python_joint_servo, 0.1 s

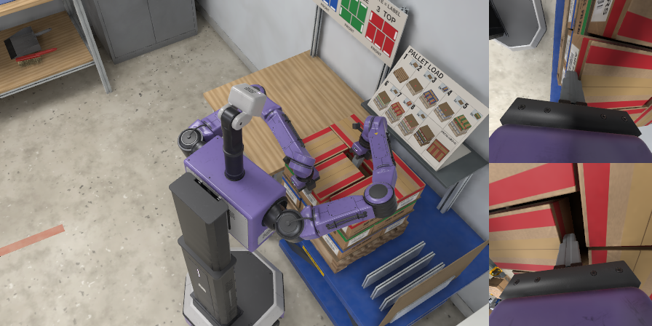R joints 117 40 64 88 86 109 -70, 513 -199 261, -21 6 -98, 94 -25 -22, 0. L joints 104 -5 93 107 57 108 153, 293 -140 259, 21 -6 -98, 94 -25 22, 0. Torso joints 683. Base. Camera -531 -658 1705, 41 43 -80, 71 -71 -2
right.servo_j([2.038, 0.698, 1.111, 1.528, 1.508, 1.906, -1.215])
right.gripper.move(0.000)
left.servo_j([1.821, -0.080, 1.619, 1.875, 0.995, 1.877, 2.671])
left.gripper.move(0.000)
torso.move(0.683)
base.move(0.000, 0.000, 0.000)

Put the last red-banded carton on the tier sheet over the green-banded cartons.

right.servo_j([2.028, 0.667, 1.102, 1.474, 1.517, 1.930, -1.254])
left.servo_j([1.827, -0.081, 1.615, 1.887, 0.978, 1.878, 2.688])
